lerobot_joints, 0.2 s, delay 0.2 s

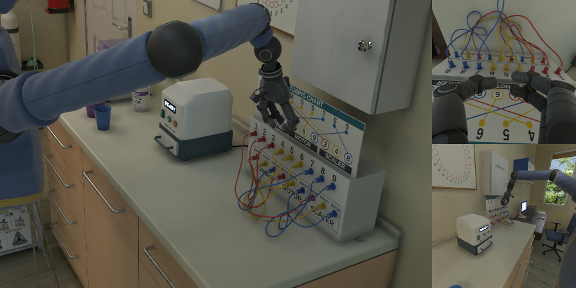R joints 128 43 -119 100 -70 15 45, 859 -292 1187, 30 6 -95, -19 98 0, 24, tips 0 -24 159, 15 22 160, -15 22 160. Torso joints 685. Base. Camera 79 -1747 1909, 33 84 -44, 94 -34 5
{"j1.pos": 128.4, "j2.pos": 42.6, "j3.pos": -119.3, "j4.pos": 99.6, "j5.pos": -70.1, "j6.pos": 14.5, "j7.pos": 44.8, "grip.pos": 15, "thumb_x.pos": 0.0, "thumb_y.pos": -23.8, "thumb_z.pos": 158.9, "index_x.pos": 15.2, "index_y.pos": 22.3, "index_z.pos": 160.0, "middle_x.pos": -15.2, "middle_y.pos": 22.2, "middle_z.pos": 160.3, "t1.pos": 685.2, "forward.pos": 0.0, "left.pos": 0.0, "turn_left.pos": 0.0}

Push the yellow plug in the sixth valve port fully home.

{"j1.pos": 125.1, "j2.pos": 39.2, "j3.pos": -123.9, "j4.pos": 92.3, "j5.pos": -73.1, "j6.pos": 22.0, "j7.pos": 37.2, "grip.pos": 15, "thumb_x.pos": 0.0, "thumb_y.pos": -23.8, "thumb_z.pos": 158.9, "index_x.pos": 15.2, "index_y.pos": 22.4, "index_z.pos": 159.9, "middle_x.pos": -15.2, "middle_y.pos": 22.1, "middle_z.pos": 160.2, "t1.pos": 686.6, "forward.pos": 0.3, "left.pos": 0.0, "turn_left.pos": 0.0}
